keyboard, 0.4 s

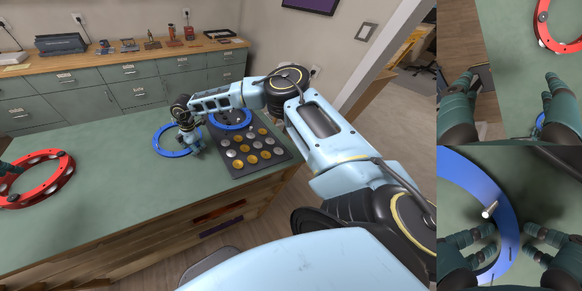R -113 501 407, 0 100 0, 74 0 -67, 38, tips 19 -27 111, 19 27 112, -19 27 112, -19 -27 111. L -476 298 114, 0 100 0, -24 0 97, 112, tips 19 66 131, 19 -66 131, -19 -66 131, -19 66 131. Base. Head -26 49. Camera 496, 0 76 65, 100 0 0

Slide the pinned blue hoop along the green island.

R> f1 s1 x11 thumb 0 6 -1 index 0 -5 -1 middle 0 -5 -1 ring 0 4 -1
